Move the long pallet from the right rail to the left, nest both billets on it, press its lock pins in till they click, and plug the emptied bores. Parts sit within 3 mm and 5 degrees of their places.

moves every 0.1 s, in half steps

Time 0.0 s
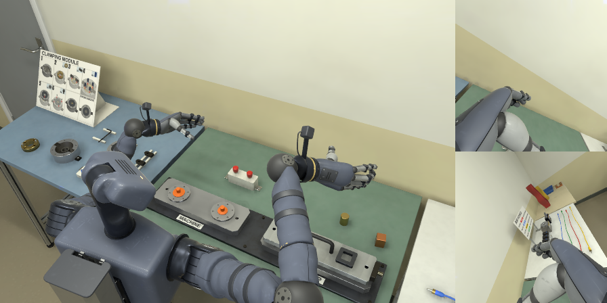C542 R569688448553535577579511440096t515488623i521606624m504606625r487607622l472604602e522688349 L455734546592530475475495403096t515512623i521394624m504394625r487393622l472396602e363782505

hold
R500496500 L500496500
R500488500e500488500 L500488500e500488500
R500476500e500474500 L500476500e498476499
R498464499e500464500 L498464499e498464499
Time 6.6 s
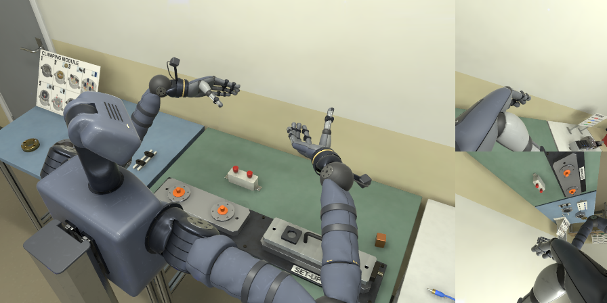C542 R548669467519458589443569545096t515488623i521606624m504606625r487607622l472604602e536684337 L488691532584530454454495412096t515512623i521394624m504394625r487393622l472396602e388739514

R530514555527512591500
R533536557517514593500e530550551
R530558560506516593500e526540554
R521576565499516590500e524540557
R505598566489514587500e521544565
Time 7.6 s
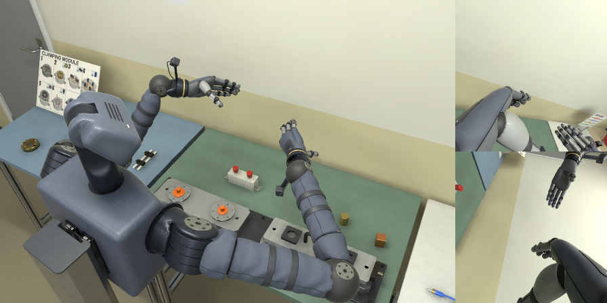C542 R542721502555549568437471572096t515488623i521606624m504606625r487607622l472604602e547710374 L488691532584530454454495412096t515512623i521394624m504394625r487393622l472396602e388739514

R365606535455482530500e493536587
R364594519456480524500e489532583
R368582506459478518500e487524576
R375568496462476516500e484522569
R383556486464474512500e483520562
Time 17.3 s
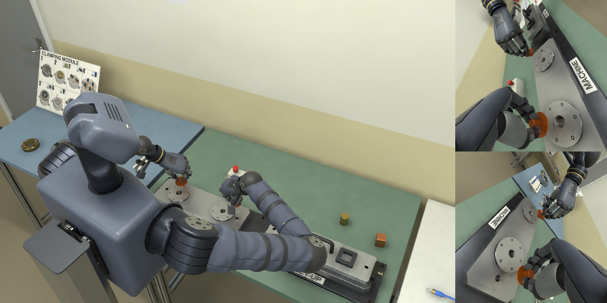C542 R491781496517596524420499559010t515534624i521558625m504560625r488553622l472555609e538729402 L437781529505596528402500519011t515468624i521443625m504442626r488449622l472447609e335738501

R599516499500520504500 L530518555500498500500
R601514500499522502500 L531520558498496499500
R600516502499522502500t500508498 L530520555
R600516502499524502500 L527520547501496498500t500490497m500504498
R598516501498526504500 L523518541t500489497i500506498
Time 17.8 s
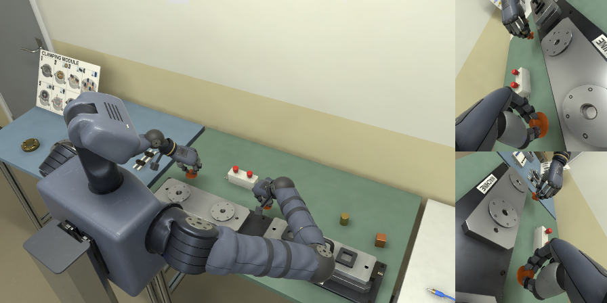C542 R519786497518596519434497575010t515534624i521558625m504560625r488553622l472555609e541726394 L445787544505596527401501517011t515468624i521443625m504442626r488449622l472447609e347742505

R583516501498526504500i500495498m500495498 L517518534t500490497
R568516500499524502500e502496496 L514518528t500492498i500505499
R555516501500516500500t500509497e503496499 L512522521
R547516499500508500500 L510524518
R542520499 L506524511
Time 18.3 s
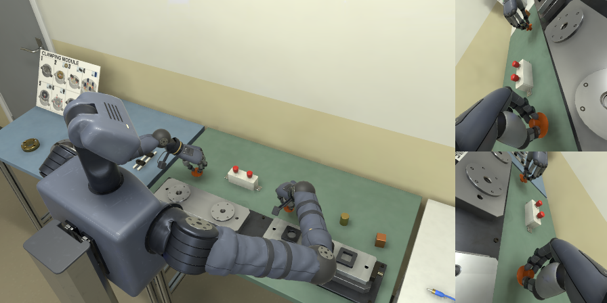C542 R538791497519597515448497586010t515534624i521557625m504559625r488553622l472555609e541726393 L449793551505596527401501516010t514468624i521444626m503442625r488449622l472447609e354744506

R538524500500502500500 L504520506
R524526500 L502516501
R511526501 L500512500
R504522500 L498510499
R500516500 L498510499
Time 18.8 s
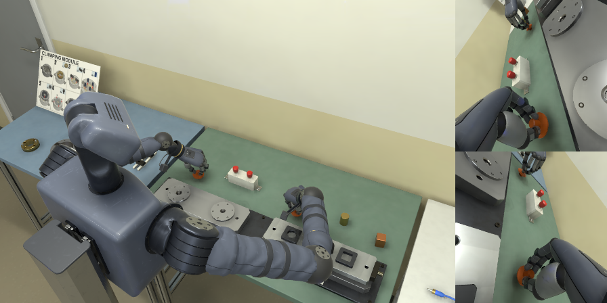C542 R544797497519597515449497586010t515534624i521557625m504559625r488553622l472555609e539729395 L450797552505596527401501516010t514468624i521444626m503442625r488449622l472447609e356745506

hold
R500502500
hold
hold
Rt500507499i500497499m500496499 Lt501494499i499503499m501502499
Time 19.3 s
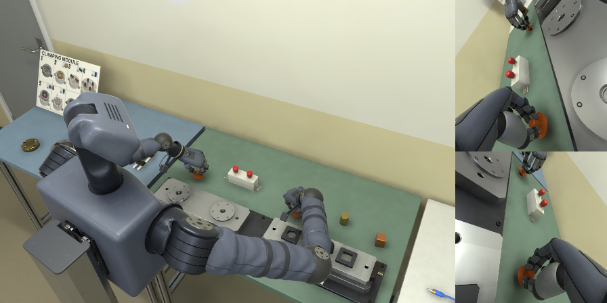C542 R544798497519597515449497586010t515534624i521557625m504559625r488553622l472555609e539729395 L450798552505596527401501516010t514468624i521444626m503442625r488449622l472447609e356745506

Rt500502500i500499500m500499500 Lt500498500i500501500m500501500
Rt500499500i500501500m500501500r500501500l500501500 Lt500501500i500499500m500499500r500499500l500499500
Rt500498500i500502500m500502500r500503500l500503500 Lt500502500i500498500m500498500r500497500l500497500
Rt500497500i500503500m500503500r500504500l500504500 Lt500503500i500496500m500497500r500496500l500496500
Rt500496500i500505500m500504500r500505500l500505500 Lt500504500i500495500m500496500r500495500l500495500
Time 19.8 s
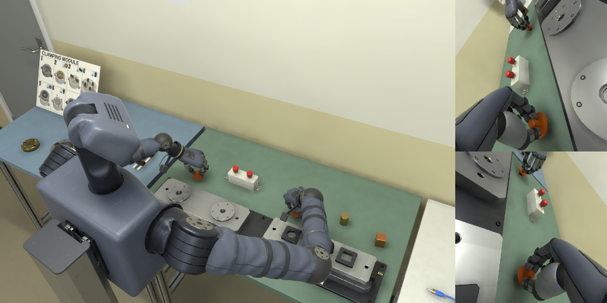C542 R544798497519597515449497586014t514531624i521560625m503562626r488555622l472558609e539729395 L450798552505596527401501516015t514471625i521442626m504440626r488447622l472444609e356745506

Rt500494500i500508500m500507500r500514500l500510500 Lt501507500i500489500m500491500r500488500l500485500
Ri500507500 Lt501504500l500487500
Ri500505500l500509500 Lr500491500l501491500
Rt501498500 Lt501499500r500493500l501496500
Lr500496500l500498500
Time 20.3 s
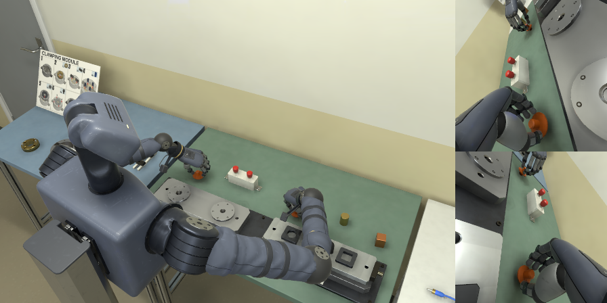C542 R544798497519597515449497586028t515526624i521568625m503569626r488569622l472570609e539729395 L450798552505596527401501516030t515476625i521431626m504431626r488433622l473430609e356745506

hold
R500496500
R500482500 L500490500
R501466498i500501500m501501499l501501500 L500480500
R499450497502502501500 L500476500
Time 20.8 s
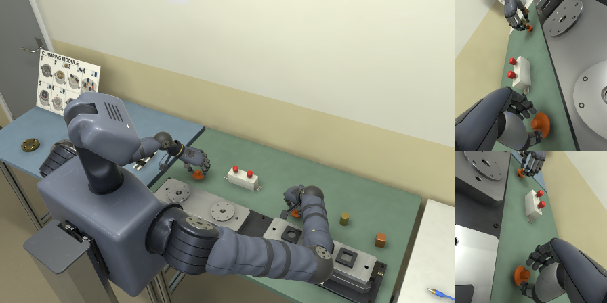C542 R544795497519597515449497586029t515525624i521569625m504569626r488569622l472571609e540727394 L450796552505596527401501516029t515475625i521431626m504431626r488431622l472429609e356745506

R501438492502504501500t500499500m500501500r500501500l500501500 L500476500500498500500t500501500r500499500
R507426479502504501500l500501500 L499470502
R510422467501506503500t500498500i500502500m500502500r500502500l500502500e522458457 L497466503500498500500m500499500l500499500
R510438463504514506500t500498500 L493462506501496498500
R510458463507522508500t500497500i500503500m500503500r500503500l500503500 L490460508501494498500t500501500i500498500m500498500r500499500l500498500
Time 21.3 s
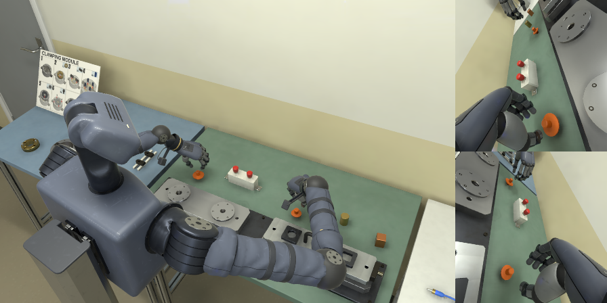C542 R546776491518597516456493589033t515523624i521571625m504571625r488571622l473573609e545719384 L449787553505596528401501514030t515476625i521431626m504431626r488430622l472428609e354742508

R509470465509526509500 L489466510501490498500
R511476466509530509500t500497500i500503500m500503500r500503500l500503500 L491474511502484496500t500502500i500498500m500498500r500498500l500498500
R512478459509532509500 L488472512502482496500
R513478451509530509500t500497500i500503500m500503500r500503500l500503500 L484466515502482496500t500503500i500498500m500498500r500498500l500498500
R514478445511530509500t500497500 L481462518502482496500t500502500
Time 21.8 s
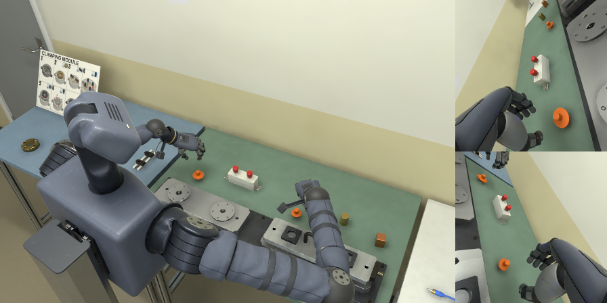C542 R549769479515597520483482597040t515520624i521575625m504575625r488575622l473577609e545714368 L445778556504595530400504500035t515478625i521428626m504428626r487428622l472426609e350740508

R515478443511530509500t500496500i500503500m500503500r500503500l500503500 L481460518502482496500t500502500i500498500m500498500r500498500l500498500
R518478442511532509500 L481460518503480497500
R517480444509532509500t500497500i500503500m500503500r500503500l500503500 L480460520503480497500t500502500i500498500m500498500r500498500l500498500
R514484449509530509500 L480460520502482496500e492496499
R514488456509530509500t500497500i500503500m500503500r500503500l500503500 L480462520502482496500t500502500i500498500m500498500r500498500l500498500
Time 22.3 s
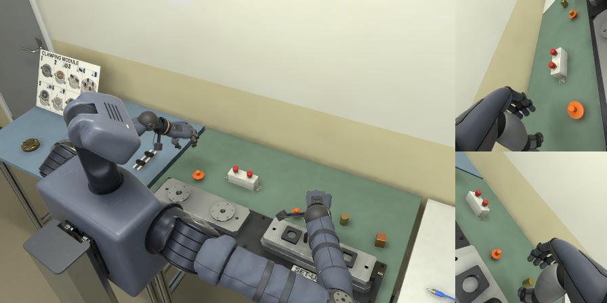C542 R553763464514595526514472595049t515515624i521579625m504579625r487579622l472581609e542706351 L440767561502595532402508482040t515480625i521425626m504425626r487425622l472423609e346738508

R510492463511532509500 L483464519502482496500t500502500
R509494467511530509500t500498500i500502500m500502500r500502500l500502500 L484466517502484496500r500498500
R512502459508524506500 L486470516503486499500
R514510454505518504500 L487474514503488499500t500501500i500499500m501499500l500499500
R509524465503510503500 L491480509501490498500
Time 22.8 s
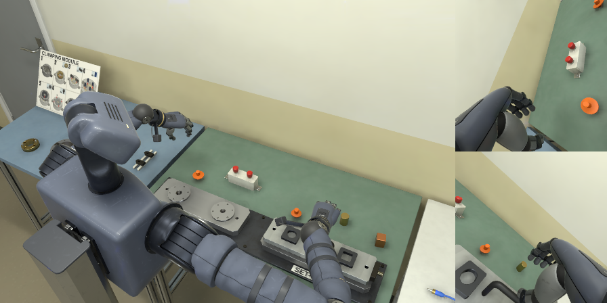C542 R557763453515594530538466586053t515513624i521581625m504581625r487581622l472584609e539698342 L435758566499594534406511468044t515482625i521424626m504424626r487423622l472422609e345736509

R505532480501506503500 L493486506501494498500
R501524492
L499498502500498500500
hold
L500500500
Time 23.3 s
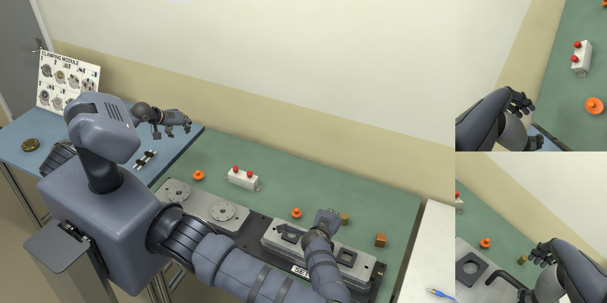C542 R557767451515594530541466585053t515513624i521581625m504581625r487582622l472584609e538698341 L435756567499594534407512464045t515483625i521423626m504423626r487423622l472421609e344736509

R500502500t500501500r500498500l500498500
R500518500t501506500i499497500m500499500
R500534500t500504500m500497500r500497500l500497500
R501540498t500504500i500495500m500495500r500496500l500496500
R500536500503500499500t500504500i500495500m500495500r500495500l500495500
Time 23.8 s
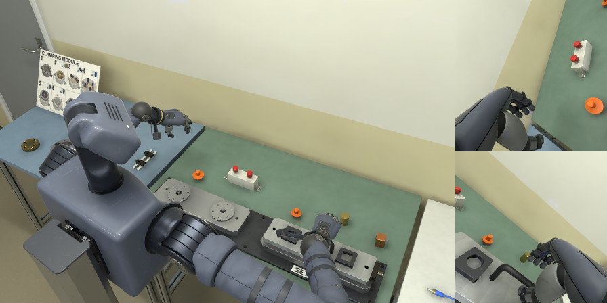C542 R557773450515594530541466585046t515517624i521578625m504578625r487578622l472580609e538703342 L435756567499594534407512465045t515483625i521423626m504423626r487423622l472421609e344736509

R500532500i500495500m500495500r500495500l500495500
R500526500500500500500t500504500i500495500m500495500r500495500l500496500
R500516500t500504500i500498500m500499500l500497500
Rt501516497i500492499m500496499
Rt500503500i500498500m500499500
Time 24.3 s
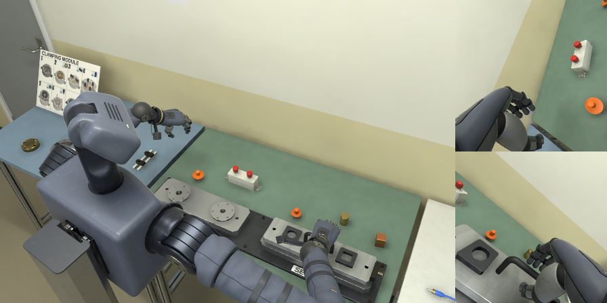C542 R557779450515594531541466585032t515525624i521571625m504573625r488572622l472574609e537707343 L435756567499594534407512465045t515483625i521423626m504423626r487423622l472421609e344736509

Rt501510498i500493499m500495499r500494500l500494500
Rt499499501i500497500m500496500l500495500
Rr500494500l500495500
Rt499499501i500498501m500497501r500494500l500495500
Rt500502501i500497501m500496501r500494500l500495500
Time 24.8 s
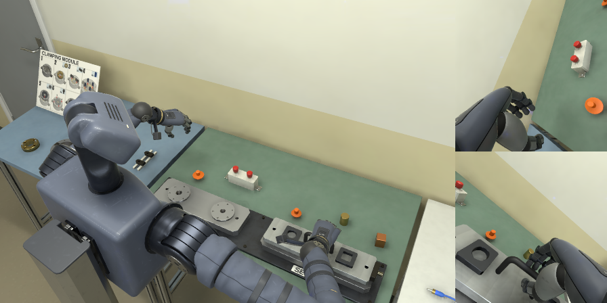C542 R557779450515594531541466585022t515530624i521565625m504567625r487564622l472568609e537707343 L435756567499594534407512465045t515483625i521423626m504423626r487423622l472421609e344736509

Ri500496500m500496500r500494500l500495500
Rt500504500i500494500m500495500r500494500l501495500
Rt500505500i500494500m500495500r500494500l501495500
Rt500505500i500495500m500495500r500494500l500495500
Rt500505500i500494500m500495500r500494499l500495500
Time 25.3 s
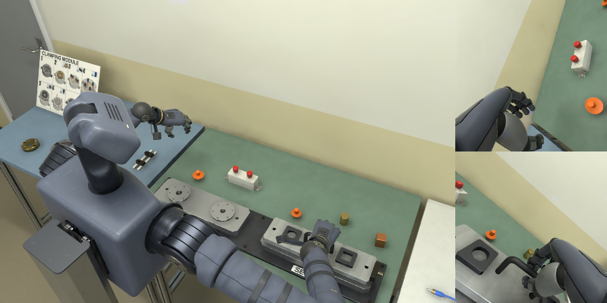C542 R557779450515594531541466585008t515535625i521557626m504560625r487555622l473559609e537707343 L435756567499594534407512465045t515483625i521423626m504423626r487423622l472421609e344736509

Rt500505500i500494500m500495500l500495500
Rt500505500i500494500m500495500r500499499l500495500
Rt500500499i500499499m500495500
Rt500509497i500492497m500498499r500498499l500495500
Rt502524490i499483493m500496497r501497499
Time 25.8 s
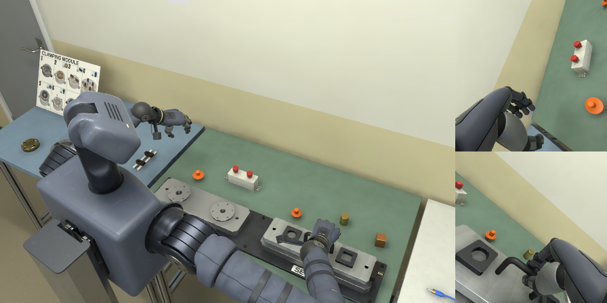C542 R557779451515594531541466585003t515537625i521556627m504553625r487553622l472552609e537707343 L435756567499594534407512465045t515483625i521423626m504423626r487423622l472421609e344736509

R499500497t505538481i498476489m501493495r501496498
Rt506542477i497475488m501492496r501496498
R499496497m500494497
R500490500t505538479i498476488l501498499
R500482500t505537479r501496498
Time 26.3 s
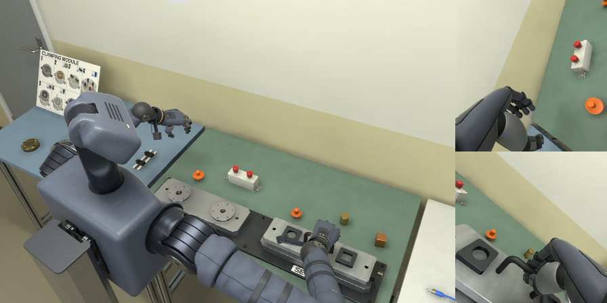C542 R557780451514594531541466585000t516541624i521553626m504550623r488552621l472550609e537708343 L435756567499594534407512465045t515483625i521423626m504423626r487423622l472421609e344736509

R500474500
R500466500
R498458499
R498450499
R496448500
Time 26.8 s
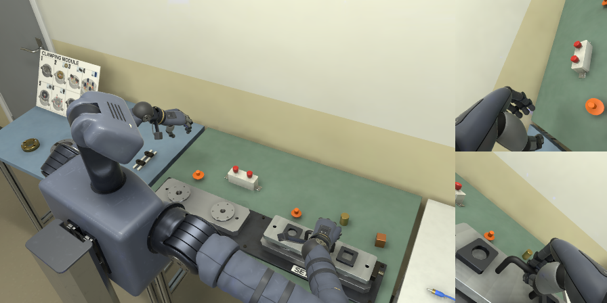C542 R558776451514594531541466585000t516540624i521553626m504550624r488552621l472549609e537705342 L435756567499594534407511465045t515483625i521423626m504423626r487423622l472421609e345736509

R493432497
R493432497
R495452498
hold
hold
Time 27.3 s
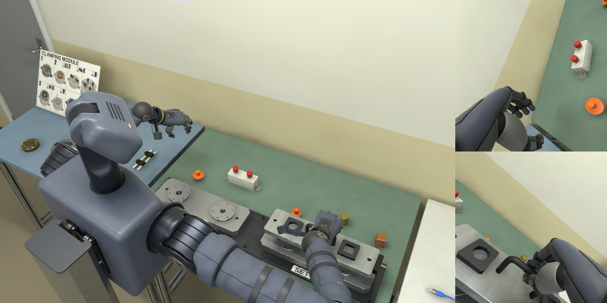C542 R558768450514594531541466585000t516540624i521553626m504550624r488552621l472548609e538699341 L435757567499594534407512465045t515483625i521423626m504423626r487423622l472421609e344736509

hold
hold
hold
R493476497
R490474498
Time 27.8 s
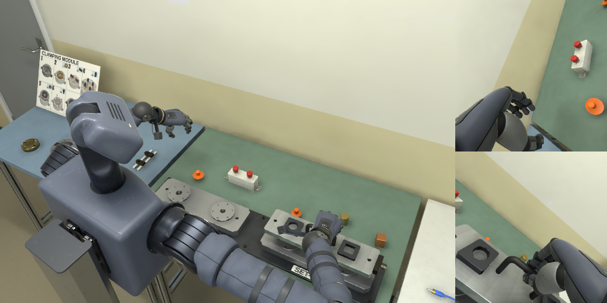C542 R558768450514594531541466585000t516540624i521553626m504550623r488552621l472548609e538699341 L435757567499594534407512465045t515483625i521423626m504423626r487423622l472421609e344736509

R490474498
hold
hold
R492478499
R480478506
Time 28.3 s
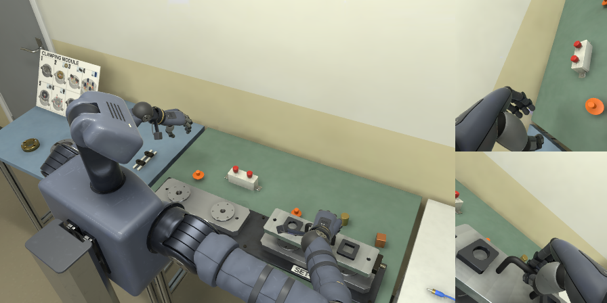C542 R557768451514594531541466585000t516540624i521553626m504550624r488552621l472548609e538698341 L435757567499594534407512465045t515483625i521423626m504423626r487423622l472421609e344736509

R461478517
R445480525
R433480531e503532517
R425480538e505540527
R421478543e499562537
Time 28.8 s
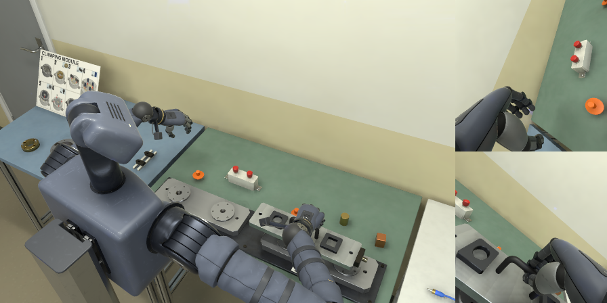C542 R544768459515594531541466585000t516540624i521553626m504550623r488552621l472548609e538709346 L435757567499594534407512465045t515483625i521423626m504423626r487423622l472421609e344736509

R419480542e494570541
R418480540e494566548
R417478541e492564556
R417478541e488566560
R417482541e484564565
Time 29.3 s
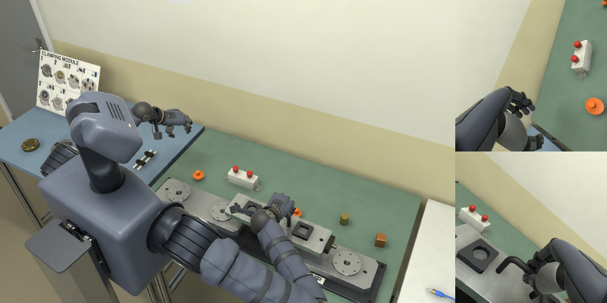C542 R522767471515594531541466585000t516540624i521553626m504550624r488552621l472548609e535729360 L435757567499594534407512465045t515483625i521423626m504423626r487423622l472421609e344736509

R419482542500498500500e479562570 L495498498
R417480541e475560574
R418480540e470554576
R418480540e465550576
R420482540e462546579
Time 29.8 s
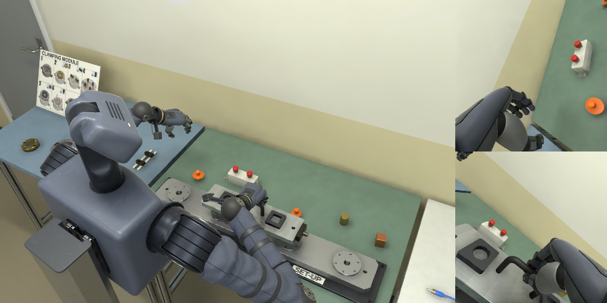C542 R501767483514594530540467585000t516540624i521553626m504550624r488552621l472548609e526746379 L435757567499594534407512465045t515483625i521423626m504423626r487423622l472421609e344736509

R419482542e460542578
R419482542e453536580
R420480540e453530575
R419482538e450524572
R419482538e446518570
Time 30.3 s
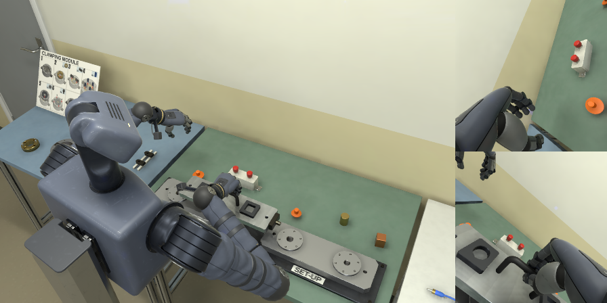C542 R480768496514594530540467585000t516540624i521553626m504550624r488552621l472548609e512756400 L435757567499594534407512465045t515483625i521423626m504423626r487423622l472421609e344736509

R421480539e447514568
R428480537502498501500e450508561
R435482532e454504552
R447482524e461502542
R458482516e470500532
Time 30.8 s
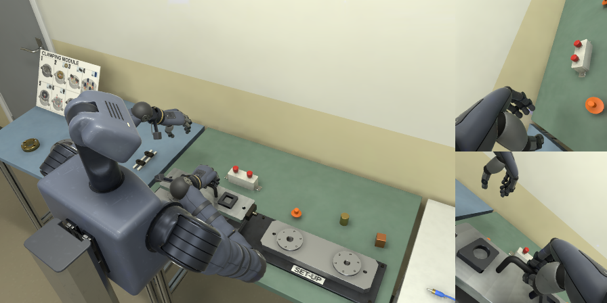C542 R462768507513594531540466586000t516540624i521553626m504550624r488552621l472548609e498758415 L435757568499594534407512464045t515483625i521423626m504423626r487423622l472421609e344736509

R467486509e476500524
R474492508e482500516
R480500504e488502508
R487504500e493502501
Re497502501
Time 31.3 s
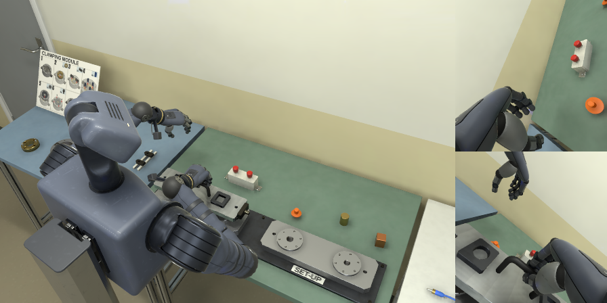C542 R456771510513594531540466585000t516540624i521553626m504550624r488552621l472548609e493759418 L435757568499594534407512465045t515483625i521423626m504423626r487423622l472421609e344736509

R496486494
hold
hold
hold
hold
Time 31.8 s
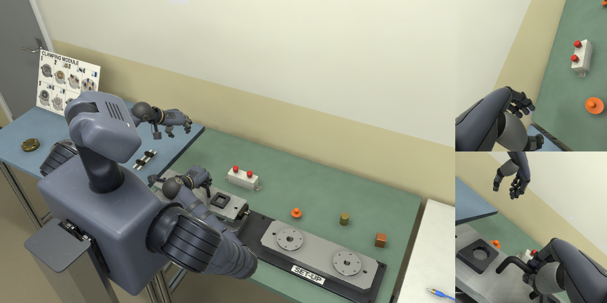C542 R456772510514594531540466585000t516540624i521553626m504550624r488552621l472548609e493759417 L435757567499594534407512465045t515483625i521423626m504423626r487423622l472421609e344736509

R499482493
hold
R500482491
R499482493
hold
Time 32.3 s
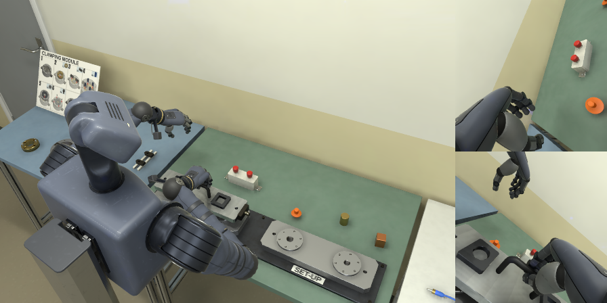C542 R456772509513594531540466585000t516540624i521553626m504550624r488552621l472548609e494759417 L435757567499594534407512465045t515483625i521423626m504423626r487423622l472421609e344736509

hold
R496484494
R494488493
R494494493
R496496494
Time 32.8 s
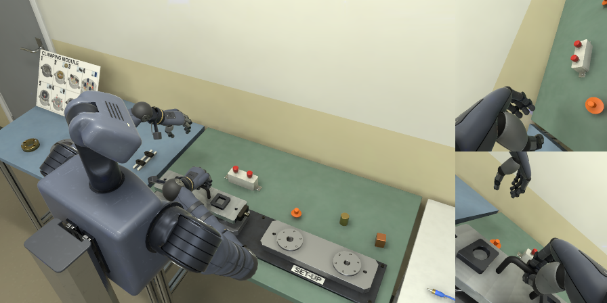C542 R456774509513594531539466585000t516540624i521553626m504550624r488552621l472548609e493760416 L435757567499594534407512465045t515483625i521423626m504423626r487423622l472421609e344736509

R498496495
R498498495
R498500495
R498502495e505498498
R498498495501500498500e504498500
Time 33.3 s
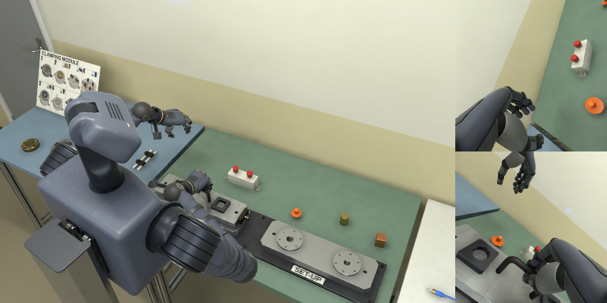C542 R456778509513594531539466586000t516540624i521553626m504550624r488552621l472548609e493760415 L435757567499594534407512465045t515483625i521423626m504423626r487423622l472421609e344736509

R498496495e503500499
R498492495
hold
hold
R497504497t503531485i499482492m501496497r500497499
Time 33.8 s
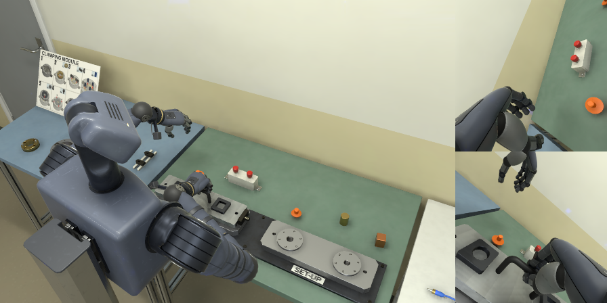C542 R456779509514594531539466585000t516540624i521553626m504550623r488552621l472548609e493760415 L435757567499594534407512465045t515483625i521423626m504423626r487423622l472421609e344736509

Rt501511496i500494498m500499499r500499500
Rt500499500i501501500m500501500r500501500l500501500
Rt501497500i502501500m500502500r500502500l500502500
Rt501497500i500502500m500503500r500504500l500503500
R500502496t500496500i500504500m500504500r500505500l500503500
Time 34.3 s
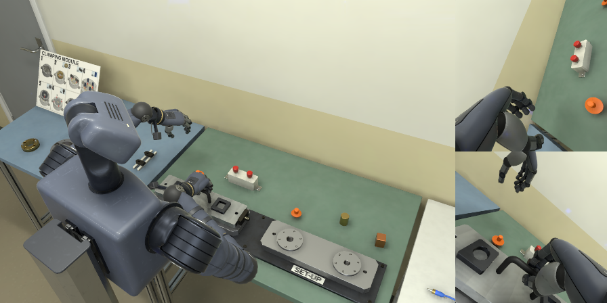C542 R455780510514594532539465585002t516537624i521556626m504553624r488554621l471550609e493760415 L435757567499594534407512465045t515483625i521423626m504423626r487423622l472421609e344736509

Rt500489500i500517500m500514501r500508500l501517500
Rt499481500i500519499m500522501r500517500l500523501
Rt499481500i500519499m500517501r500521500l500524501
Rm500514501
Rr500509500l501509499
